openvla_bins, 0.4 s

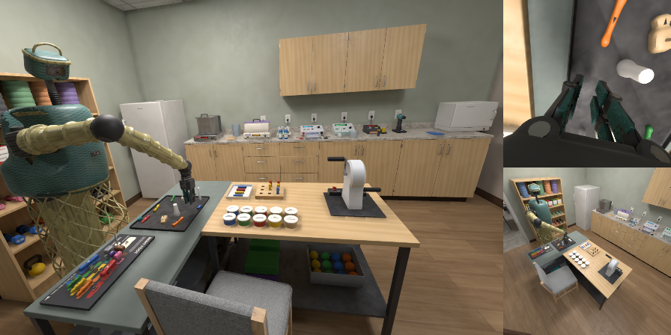R -399 212 1369, 5 94 32, -95 -5 29, 24. Base. Camera 712, -6 -94 -33

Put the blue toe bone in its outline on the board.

150 135 166 128 130 127 56 128 128 128
